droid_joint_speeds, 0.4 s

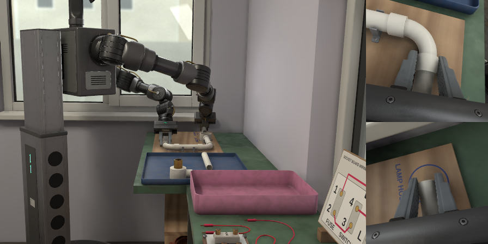R joints 73 23 -101 62 -22 2 -100, 732 -120 47, 48 52 -71, 73 -68 0, 23. L joints 65 -14 -97 59 -52 22 -149, 366 -224 30, -48 -56 -67, -76 65 0, 29. Torso joints 747. Base. Camera -789 -1567 437, 68 72 -17, 73 -68 2

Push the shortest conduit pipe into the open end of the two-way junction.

[-0.05, -0.02, -0.01, -0.05, 0.04, 0.02, -0.03, 1.00, 0.00, 0.00, 0.00, 0.00, 0.00, 0.00, 0.00, 1.00, 0.000, 0.000, 0.000, 0.000]
